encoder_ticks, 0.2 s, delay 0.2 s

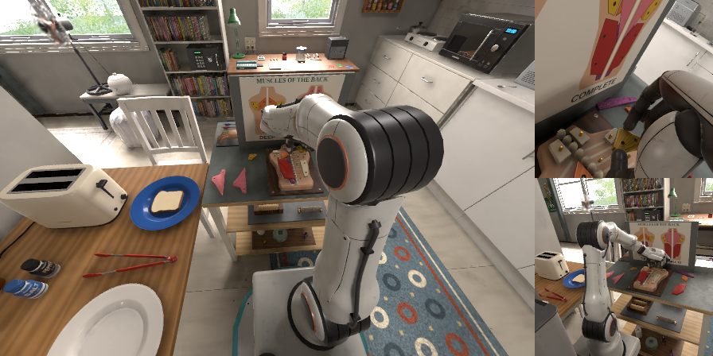R joints -9 11 109 -74 64 96, 657 -60 859, 22 -9 -97, 35 -92 17, 18, tips 25 39 155, 24 93 157, 9 63 91, -14 60 82, -31 59 74. Torso joints 328. Base. Camera 19 149 1392, 66 -6 -75, -9 -100 0
1942,2173,3287,1204,2778,3140,18,25,39,155,24,93,157,9,63,91,-14,60,82,-31,59,74,328,0,0,2048

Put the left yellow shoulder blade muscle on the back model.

1838,2292,3127,1194,3071,3171,3,24,42,154,25,88,155,9,62,92,-14,60,81,-30,58,74,328,0,0,2048
